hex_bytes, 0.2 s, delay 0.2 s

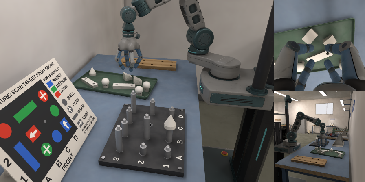R -41 466 1149, 1 100 0, 28 0 -96, 46, tips 0 -32 158, 33 0 158, 0 33 157, -32 0 158. Base. Camera 571, 0 47 88, 100 0 0

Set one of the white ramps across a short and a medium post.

8007928BF80F7F87F9B69800800800800800800800800800800800800800800800
